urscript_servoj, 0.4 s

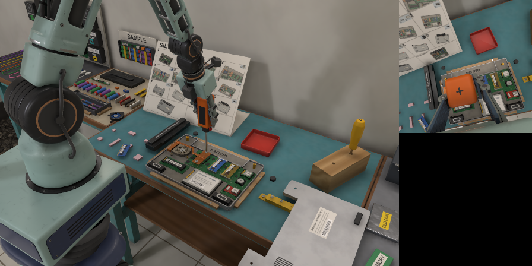R joints 15 27 5 126 3 7 -7, 503 -81 170, 35 -3 -94, -12 -99 -2, 41. Torso joints 445. Base. Camera -277 -503 709, 72 41 -56, 49 -87 -2
servoj([0.2667, 0.4638, 0.0827, 2.1988, 0.0480, 0.1270, -0.1254])
rq_move(179)
set_torso([0.445])
set_base([0.000, 0.000, 0.0000])

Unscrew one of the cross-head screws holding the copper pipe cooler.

servoj([0.2646, 0.4757, 0.0806, 2.1969, 0.0469, 0.1248, -0.1254])
rq_move(196)
set_base([0.000, 0.000, -0.0002])
